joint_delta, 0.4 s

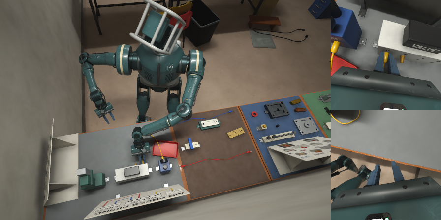R joints -43 60 24 134 -114 60 -16, 320 -316 62, 39 32 -86, 64 -76 1, 32. L joints 80 -10 -110 60 -134 72 102, 587 -67 54, 64 17 -75, 26 -97 0, 11. Torso joints 402. Base. Camera 811 23 1223, -46 3 -89, -4 100 5

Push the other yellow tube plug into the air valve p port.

R501500499499500499500500 L502498498502497505502513 B500500500
